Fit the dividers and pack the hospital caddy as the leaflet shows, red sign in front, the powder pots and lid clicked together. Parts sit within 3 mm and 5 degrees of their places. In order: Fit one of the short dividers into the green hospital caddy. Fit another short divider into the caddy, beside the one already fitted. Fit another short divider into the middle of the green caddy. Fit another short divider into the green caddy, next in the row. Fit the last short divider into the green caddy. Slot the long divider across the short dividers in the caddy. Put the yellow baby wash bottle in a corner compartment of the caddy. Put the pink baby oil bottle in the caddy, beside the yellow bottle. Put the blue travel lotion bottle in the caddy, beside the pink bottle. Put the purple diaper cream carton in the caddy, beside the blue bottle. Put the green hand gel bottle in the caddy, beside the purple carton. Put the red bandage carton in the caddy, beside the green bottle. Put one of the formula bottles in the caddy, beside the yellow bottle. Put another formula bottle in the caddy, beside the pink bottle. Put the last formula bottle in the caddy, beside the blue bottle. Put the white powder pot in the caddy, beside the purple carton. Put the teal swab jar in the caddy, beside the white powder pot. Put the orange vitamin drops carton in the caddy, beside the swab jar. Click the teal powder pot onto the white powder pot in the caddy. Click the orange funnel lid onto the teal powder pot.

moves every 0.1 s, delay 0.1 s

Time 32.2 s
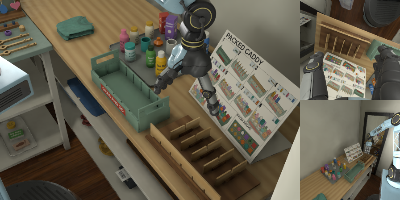C542 R529674448499600500423499564152t500408676i530590678m500590678r470590678e437536433

hold
R498500503t500503500i500497500m500497500r500497500
R496500507500501500500t500507500i500493500m500493500r500493500
R492503516501503501500t500510500i500490500m500490500r500490500
R488507525501505501500t500510499i500490499m500490499r500490499
R484514534502507502500t500509499i500490499m500490499r500490499
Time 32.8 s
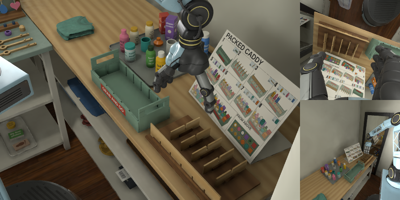C542 R527674452499600501425498566142t500416676i530581679m500581679r470581679e436535434

R481519541502509502500t500508500i500490500m500490500r500490500
R480520541502509502500t500507500i500489500m500489500r500489500
R482517538502507501500t500507500i500489500m500489500r500489500
R485512528502505501500t500507500i500488500m500488500r500488500
R491507518501504501500t500507499i500489500m500489500r500489500
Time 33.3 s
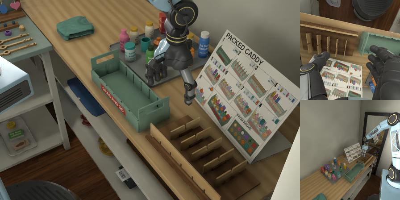C542 R518683472497600504435495575114t500427676i530565678m500565678r470565678e439535441

R495504509501502501500t500508499i500488500m500488500r500488500
Rt500509500i500488500m500488500r500488500
Rt500509500i500488500m500488500r500488500
Rt500510500i500488500m500488500r500488500
Rt500511500i500488500m500488500r500488500
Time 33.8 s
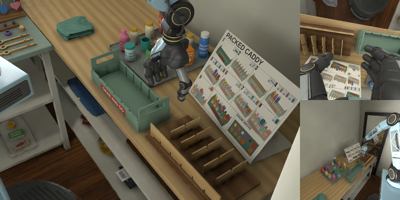C542 R516685475496600505437493577086t500438676i530548678m500548678r470548678e440536443

Rt500511500i500488500m500488500r500488500
Rt500510500i500488500m500488500r500488500 B504500497
Rt500511500i500488500m500488500r500488500 B515500487
Rt500511500i500488500m500488500r500488500 B531499475
Rt500512500i500489500m500489500r500489500 B542499466
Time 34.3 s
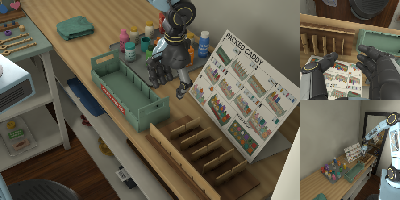C542 R519684474496600505438493578054t500453676i530530678m500530678r470530678e441536444

Rt500512500i500495500m500495500r500495500 B543499466
Rt500512500i500496500m500496500r500496500 B532499474
Rt500512500
Rt500513500i500498500m500498500r500498500
R498499500t500503499i500497499m500497499r500497499
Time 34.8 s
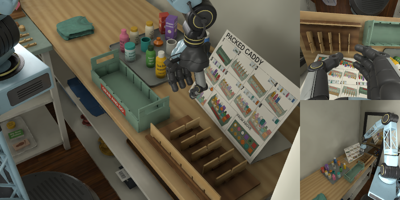C542 R531685472496600506445493583029t500469676i530521678m500521678r470521678e451536448

Rt500510496i500493498m500493498r500493498
Rt500502500i500499500m500499500r500499500
Rt500502500
Rt500508498i500498499m500498499r500498499
Rt500499501i500502501m500502501r500502501
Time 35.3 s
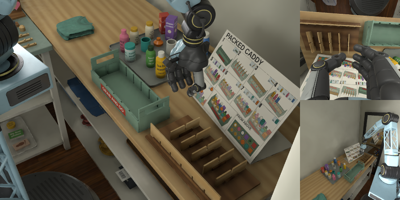C542 R530685472496600506445493583019t500476675i530519678m500519678r470519678e451536449

Rt500500501i500501500m500501500r500501500
Ri500503501m500503501r500503501
hold
R500502500
R500507500e500507500
R500515500e500515500
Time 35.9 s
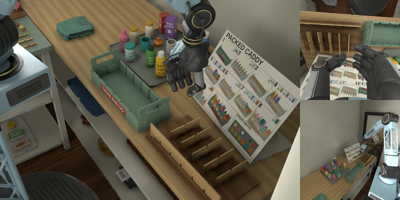C542 R530685472496600506445493583020t500477676i530520678m500520678r470520678e451536449

R500522500e500522500
R500527500e502524500
R500527500e502524500
R500524500e501523500
R499522500e500522500
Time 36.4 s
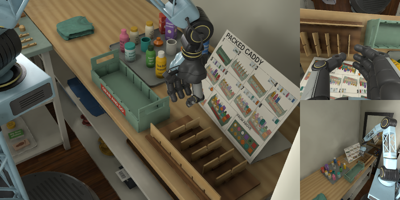C542 R531697472496600506445493583020t500477676i530520678m500520678r470520678e452546448

R499522500e500522500
R500522500e500522500
R500522500e500522500
R500521500e500522500
R500521500e499522500
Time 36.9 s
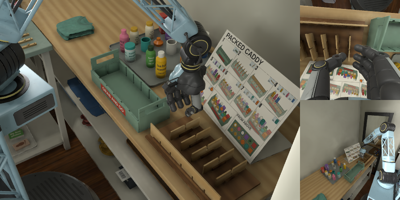C542 R530708472496600506445493583020t500477676i530520678m500520678r470520678e452557448

R500520500e498522500
R499517500e496521500
R500511500e496514500
R500504500
hold
